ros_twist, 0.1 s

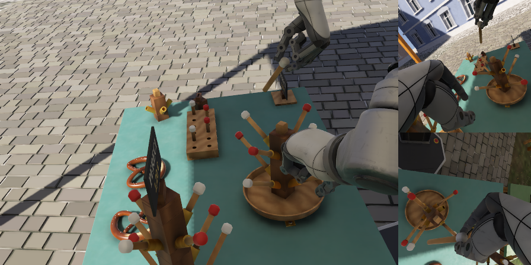R 495 -71 404, 57 -30 -77, -38 73 -57, 6, tips 16 34 134, 17 64 135, 7 48 68, -11 47 60. L 579 207 322, -8 -28 -96, -27 93 -25, 12, tips 15 -31 134, 16 -71 136, 7 -47 80, -11 -44 71. Base. Camera 835 669 772, -15 -83 -54, -96 25 -13

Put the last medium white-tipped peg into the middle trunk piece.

right_twist: {linear: {x: -0.091, y: 0.153, z: -0.145}, angular: {x: -0.40, y: 0.02, z: 0.30}}
right_gripper: {position: 0.000}
right_thumb: {thumb_x: 0.000, thumb_y: 0.000, thumb_z: 0.000}
right_index: {index_x: 0.000, index_y: 0.000, index_z: 0.000}
right_middle: {middle_x: 0.000, middle_y: 0.000, middle_z: 0.000}
right_ring: {ring_x: 0.000, ring_y: 0.000, ring_z: 0.000}
left_twist: {linear: {x: 0.000, y: 0.000, z: 0.000}, angular: {x: 0.00, y: 0.00, z: 0.00}}
left_gripper: {position: 0.012}
left_thumb: {thumb_x: 0.000, thumb_y: 0.000, thumb_z: 0.000}
left_index: {index_x: 0.000, index_y: 0.000, index_z: 0.000}
left_middle: {middle_x: 0.000, middle_y: 0.000, middle_z: 0.000}
left_ring: {ring_x: 0.000, ring_y: 0.000, ring_z: 0.000}
cmd_vel: {linear: {x: 0.000, y: 0.000}, angular: {z: 0.00}}
